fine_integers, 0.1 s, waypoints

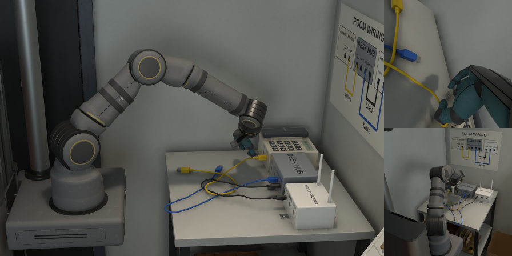R 540 208 53, 35 15 -93, -34 94 2, 15, tips 14 20 90, 14 59 92, 5 36 62. Base. Camera 220 -1265 767, 9 92 -39, 100 -9 2
53988,20760,5310,-4720,27243,1222,1540,1354,1987,9001,1394,5933,9156,508,3642,6244,0,0,0

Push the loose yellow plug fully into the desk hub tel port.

51576,20461,5282,-10158,25919,2226,1549,1343,1966,9002,1380,5882,9147,506,3644,6256,-32,6,4
